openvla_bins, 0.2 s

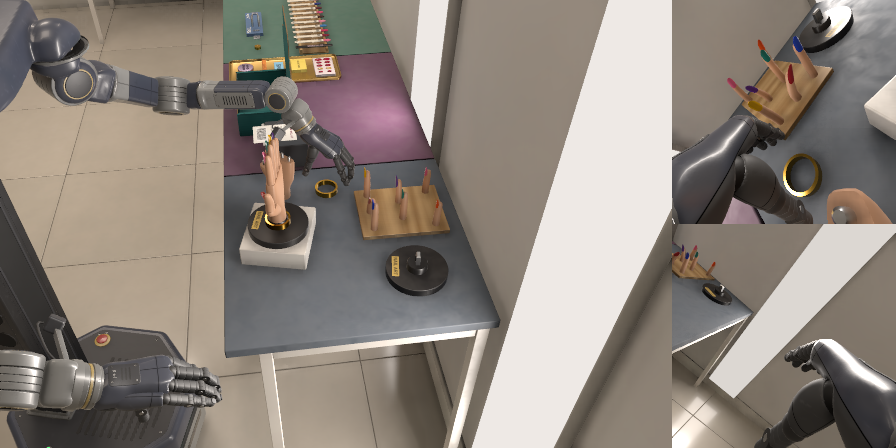R -237 261 932, 33 61 72, 90 -44 -3, 96, tips 15 -12 123, 21 106 124, 4 106 125, -13 107 122, -28 104 102. L -25 -122 1578, 0 72 69, -95 -21 22, 95, tips 15 8 124, 21 -102 125, 4 -101 126, -12 -102 122, -28 -100 105. Base. Camera 1046, 0 -73 -69

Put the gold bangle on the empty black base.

128 128 128 128 128 128 255 128 128 128 128 128 128 128 128 128 128 128 128 128 128 128 128 129 129 128 128 128 226 128 121 128 128 133 128 128 134 128 128 134 128 128 136 131 128 128 128
